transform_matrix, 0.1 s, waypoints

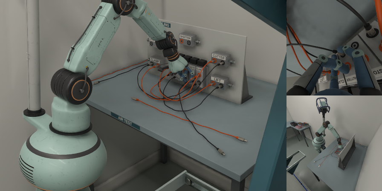R 595 -21 70, 41 -17 -90, 91 17 39, 26, tips 0 28 102, 15 9 146, -15 8 147. Base. Camera -644 -1115 778, 59 68 -43, 74 -67 -4
matrix: -0.082 0.908 0.412 0.595 0.972 0.165 -0.170 -0.021 -0.222 0.386 -0.895 0.070; gripper: 0.026; thumb: 0.000 0.028 0.102; index: 0.015 0.009 0.146; middle: -0.015 0.008 0.147
base: 0.000 0.000 0.000

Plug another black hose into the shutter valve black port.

matrix: -0.088 0.902 0.423 0.589 0.971 0.173 -0.166 -0.023 -0.222 0.396 -0.891 0.066; thumb: 0.000 0.028 0.103; index: 0.015 0.008 0.146; middle: -0.015 0.009 0.147
